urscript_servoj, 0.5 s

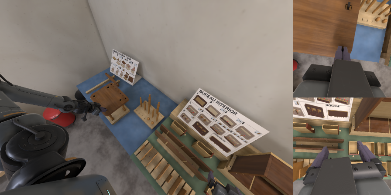R joints -18 1 3 140 -13 -86 -2, 409 -248 386, 60 -3 -80, 19 -97 18, 94. L joints 52 110 -120 116 5 -8 80, 214 550 252, 48 0 -88, 0 -100 0, 6. Torso joints 576. Base. Head 46 57. Camera 208 50 996, 38 39 -84, 72 -69 0
servoj([-0.3138, 0.0158, 0.0446, 2.4516, -0.2354, -1.4951, -0.0379]) # right
rq_move(0) # right
servoj([0.9032, 1.9157, -2.0881, 2.0302, 0.0887, -0.1390, 1.3950]) # left
rq_move(239) # left
set_torso([0.576])
set_base([0.000, 0.000, 0.0000])
set_head([0.8043, 0.9947])

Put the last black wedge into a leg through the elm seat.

servoj([-0.3144, 0.0167, 0.0443, 2.4521, -0.2354, -1.4951, -0.0370]) # right
servoj([0.8934, 1.8784, -1.9235, 2.0189, -0.2475, -0.1781, 1.5119]) # left
rq_move(238) # left
set_base([0.000, 0.000, 0.0001])
set_head([0.8055, 0.9947])
